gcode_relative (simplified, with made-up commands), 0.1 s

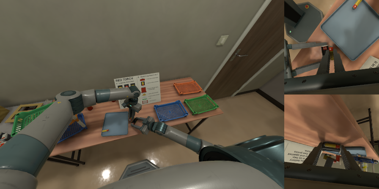R 489 -51 21, 60 58 -55, -69 72 1, 62. L 512 -30 66, -17 18 -97, 72 70 0, 13. Base. Camera 131 -21 776, 64 -17 -75, -25 -97 0

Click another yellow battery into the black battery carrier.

T1 G91 G1 X0.0 Y0.0 Z0.0 A0.0 B0.0 C0.0 S52.3
T2 G91 G1 X-5.0 Y-4.3 Z-1.0 A0.2 B0.6 C-0.1 S0.0
